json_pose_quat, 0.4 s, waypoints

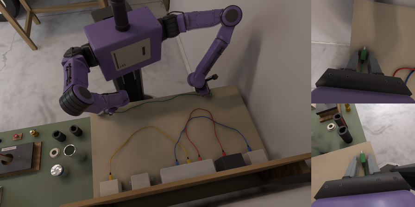R 187 -268 18, -27 -65 -71, -92 38 1, 30. L 372 378 18, 19 51 -84, 93 -36 0, 30. Base. Camera 750 -182 1043, -40 20 -89, 45 89 0
{"right": {"position": [0.187, -0.268, 0.018], "rotation": [0.316, 0.516, -0.768, 0.208], "gripper": 0.030}, "left": {"position": [0.372, 0.378, 0.018], "rotation": [0.164, -0.791, -0.541, -0.235], "gripper": 0.030}, "base": [0.000, 0.000, 0.000]}

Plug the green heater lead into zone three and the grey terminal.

{"right": {"position": [0.187, -0.269, 0.017], "rotation": [0.317, 0.516, -0.768, 0.208], "gripper": 0.000}, "left": {"position": [0.373, 0.376, 0.018], "gripper": 0.000}}
